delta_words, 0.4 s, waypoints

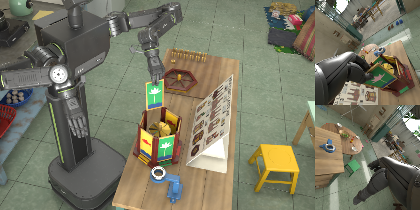R -238 903 870, 0 100 1, 53 1 -85, 81, tips 13 -10 103, 18 89 104, 3 90 105, -11 90 102, -24 88 86. L 36 914 1154, 8 100 -2, -33 5 94, 1, tips 13 -33 104, 20 -46 105, 6 -46 105, -8 -34 48, -18 -35 43. Base. Camera 2102, 4 67 74, 100 -6 0

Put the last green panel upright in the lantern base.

R right 0 tipaway 0t500500500 L right 7 down 109 near 1 tipleft 4 close 1t502490497i498506498m499505497r500500500l500500500 B500500500
